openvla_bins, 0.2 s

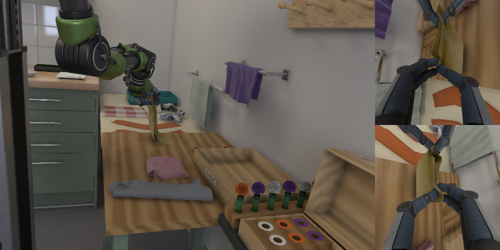R -147 -96 1242, 31 43 85, 80 -60 1, 0, tips 0 -5 142, 12 7 145, -12 7 145. L -171 -127 1338, 65 73 -19, -74 67 3, 0, tips 0 5 141, 12 -7 144, -12 -7 145. Camera 455, 10 -95 -28

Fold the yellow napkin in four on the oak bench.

114 141 129 126 125 139 0 128 128 128 128 128 128 128 128 128 115 141 128 125 124 139 0 128 128 128 128 128 128 128 128 128
